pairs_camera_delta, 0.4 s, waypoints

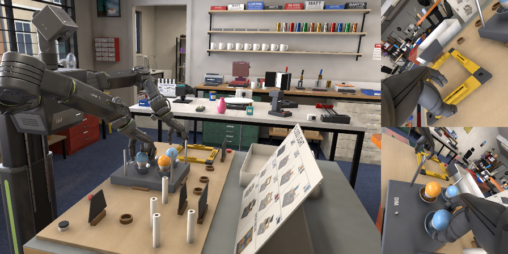R -176 106 1020, -5 97 24, 89 -7 45, 46, tips 12 10 104, 20 68 105, 5 69 106, -8 34 52, -18 33 47. L -62 76 1334, -3 97 26, -97 -9 25, 50, tips 12 -8 104, 20 -70 105, 5 -70 105, -8 -34 56, -18 -32 50. Base. Camera 476, 3 -97 -26

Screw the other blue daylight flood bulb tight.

R: position x=+2 y=+0 z=+0 rotation rx=+2.6 ry=-44.3 rz=-12.3 grip=-1 thumb thumb_x=+0 thumb_y=+0 thumb_z=+0 index index_x=+0 index_y=-1 index_z=+0 middle middle_x=+0 middle_y=-1 middle_z=+0 ring ring_x=+0 ring_y=+0 ring_z=+2 little little_x=+0 little_y=+0 little_z=+2 | L: position x=+0 y=+0 z=+1 rotation rx=+0.2 ry=+0.4 rz=+0.0 grip=-1 thumb thumb_x=+0 thumb_y=+0 thumb_z=+0 index index_x=+0 index_y=+0 index_z=+0 middle middle_x=+0 middle_y=+0 middle_z=+0 ring ring_x=+0 ring_y=+0 ring_z=-1 little little_x=+0 little_y=+0 little_z=-1 | base forward=+0 left=+0 turn_left=+0.0
